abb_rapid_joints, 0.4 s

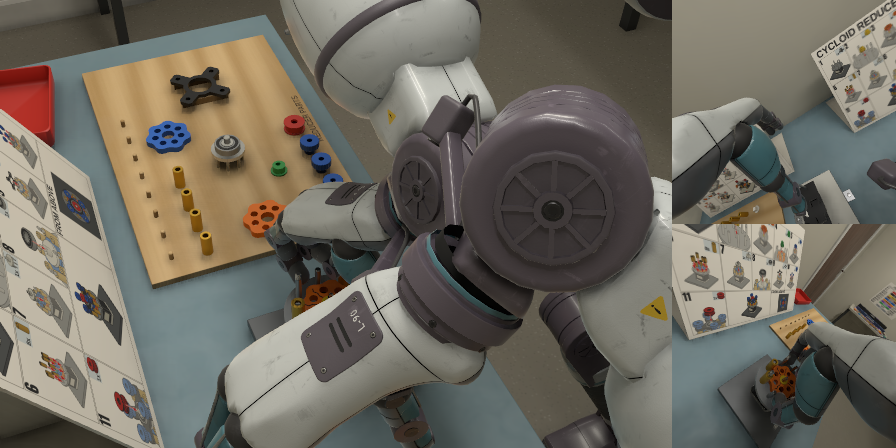R joints 149 12 -111 112 93 -104 159, 626 32 888, 0 -2 -100, 40 -91 2, 36, tips 23 19 141, 23 97 143, 9 54 93. L joints 111 56 -48 115 65 -97 47, 735 276 1047, 0 0 -100, -100 0 0, 119, tips 22 14 152, 30 -130 154, 6 -130 154. Torso joints 284. Camera 824 529 1538, -27 -65 -72, -93 37 1
T_ROB_R: MoveAbsJ [148.8,12.4,-110.7,111.8,93.1,-103.9,159.2], vmax, fine, tool0;
T_ROB_R: g_MoveTo 35.9;
T_ROB_R: Set_thumb [23.1,19.3,141.1];
T_ROB_R: Set_index [22.8,97.0,142.6];
T_ROB_R: Set_middle [8.5,54.2,92.8];
T_ROB_L: MoveAbsJ [111.5,56.4,-47.9,114.9,64.9,-97.0,46.7], vmax, fine, tool0;
T_ROB_L: g_MoveTo 119.0;
T_ROB_L: Set_thumb [21.6,13.6,151.9];
T_ROB_L: Set_index [29.9,-129.6,153.6];
T_ROB_L: Set_middle [5.8,-130.1,154.5];
Set_torso [284.0];

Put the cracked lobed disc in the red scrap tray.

T_ROB_R: MoveAbsJ [148.2,12.4,-111.1,112.0,92.3,-103.4,159.5], vmax, fine, tool0;
T_ROB_R: g_MoveTo 27.3;
T_ROB_R: Set_thumb [24.1,24.3,133.1];
T_ROB_R: Set_index [24.7,90.1,134.8];
T_ROB_R: Set_middle [8.6,54.2,92.1];
